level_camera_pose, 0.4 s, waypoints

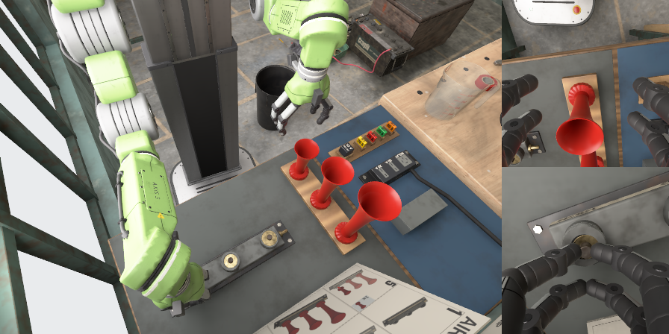R -115 653 71, 1 100 -4, 98 0 22, 6, tips 18 -10 146, 18 12 146, -18 6 143, -18 -5 143. L 134 552 458, 0 100 0, 93 0 36, 85, tips 18 50 147, 18 -50 147, -18 -50 147, -18 50 147. Base. Camera 715, 2 86 50, 100 -3 0
R471663268501600496598500522006t500500500i500500500m500500500r500500500 L534638365500600500593500536085t500500500i500500500m500500500r500500500 B500500500

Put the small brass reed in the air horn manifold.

R471664268501600496598500522000t500510495i500485494m500493497r500507496 Li500500499m500500499r500500499
